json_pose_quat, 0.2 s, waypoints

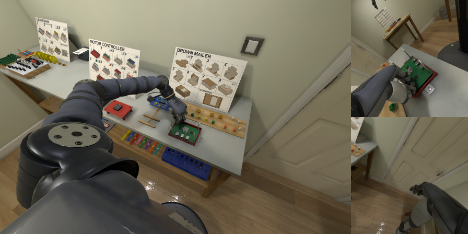R 357 -452 331, 0 0 -100, 100 0 0, 96, tips 15 -12 123, 21 106 124, 4 106 125, -13 107 122, -28 104 102. L 477 323 38, 0 -7 -100, 4 100 -7, 3, tips 16 -38 124, 24 -57 126, 6 -55 125, -10 -43 56, -22 -42 51. Base. Head 38 50. Camera 110 47 622, 50 40 -77, 62 -78 0
{"right": {"position": [0.357, -0.452, 0.331], "rotation": [0.000, -0.707, -0.707, 0.000], "gripper": 0.096, "thumb": [0.015, -0.012, 0.123], "index": [0.021, 0.106, 0.124], "middle": [0.004, 0.106, 0.125], "ring": [-0.013, 0.107, 0.122], "little": [-0.028, 0.104, 0.102]}, "left": {"position": [0.477, 0.323, 0.038], "rotation": [0.001, -0.018, -0.999, 0.033], "gripper": 0.003, "thumb": [0.016, -0.038, 0.124], "index": [0.024, -0.057, 0.126], "middle": [0.006, -0.055, 0.125], "ring": [-0.010, -0.043, 0.056], "little": [-0.022, -0.042, 0.051]}, "base": [0.000, 0.000, 0.000], "head": [0.670, 0.880]}

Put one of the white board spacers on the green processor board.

{"left": {"position": [0.478, 0.324, 0.037], "rotation": [0.001, -0.017, -0.999, 0.033], "thumb": [0.016, -0.036, 0.124], "index": [0.024, -0.058, 0.125], "middle": [0.006, -0.056, 0.125], "ring": [-0.010, -0.042, 0.056], "little": [-0.021, -0.041, 0.052]}, "head": [0.667, 0.880]}
